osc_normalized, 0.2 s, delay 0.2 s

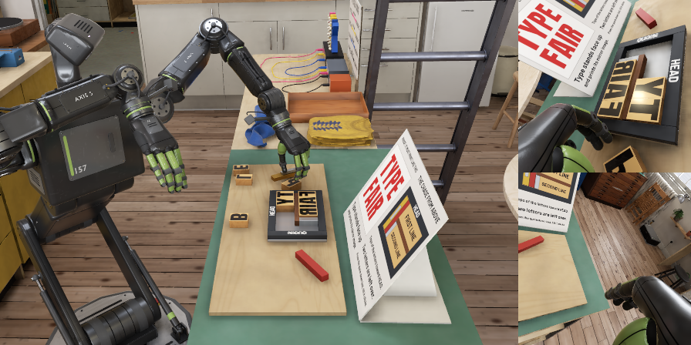R 424 30 265, 0 0 -100, 100 0 0, 96, tips 15 -12 123, 21 106 124, 4 106 125, -13 107 122, -28 104 102. L 343 489 70, 0 -1 -100, -100 0 0, 43, tips 15 -18 124, 24 -76 125, 6 -76 125, -10 -40 66, -22 -40 60. Base. Camera 1367 -485 828, -68 56 -47, 65 76 -3

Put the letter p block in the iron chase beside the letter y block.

[0.002, 0.002, -0.001, 0.000, 0.000, 0.000, -1.00, 0.000, 0.000, 0.000, 0.000, 0.000, 0.000, 0.000, 0.000, 0.000, 0.000, 0.000, 0.000, 0.000, 0.000, 0.000, 0.003, 0.001, -0.078, 0.000, 0.000, 0.000, 0.10, 0.000, 0.000, 0.000, 0.000, 0.000, 0.000, 0.000, 0.000, 0.000, 0.000, 0.000, 0.000, 0.000, 0.000, 0.000, 0.000, 0.000, 0.000]
